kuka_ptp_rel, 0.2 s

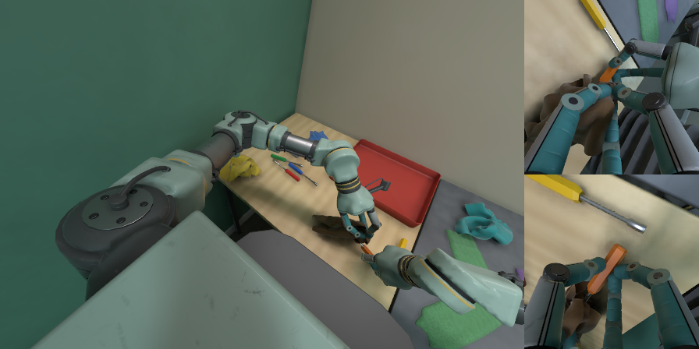R joints 84 39 -114 135 -158 83 95, 396 -123 39, 31 15 -94, -93 23 -27, 10, tips 0 -16 145, 5 10 143, -7 9 143. L joints 72 29 -87 107 -104 60 -46, 420 -56 105, -12 -66 -74, -14 -73 67, 2, tips 0 9 148, 8 -4 148, -7 -5 148. Torso joints 369. Base. Camera 85 49 598, 49 41 -77, 64 -77 0

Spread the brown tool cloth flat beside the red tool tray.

R: GRIP(0.0)
R: SET_index({index_x 1.0, index_y -1.0, index_z 0.0})
R: SET_middle({middle_x 0.0, middle_y 1.1, middle_z 0.0})
L: GRIP(28.0)
